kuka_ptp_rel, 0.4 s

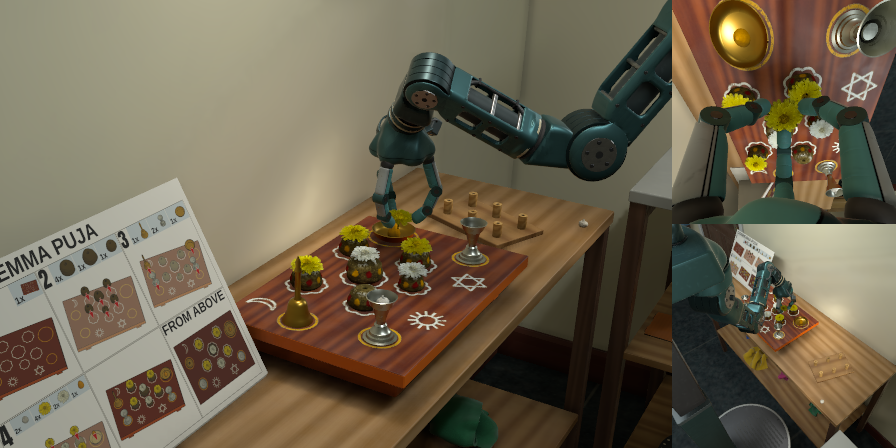R joints -36 27 92 -39 -101 -123, 488 213 150, 0 -1 -100, -82 58 0, 37, tips 0 -26 153, 23 14 152, -23 13 153. Torso joints 697. Base. Camera -166 1531 763, 46 -79 -40, -86 -51 3

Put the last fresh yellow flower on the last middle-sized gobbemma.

PTP_REL {A1 -10.24, A2 9.25, A3 -13.45, A4 -2.43, A5 -2.66, A6 9.94}
GRIP(21.4)
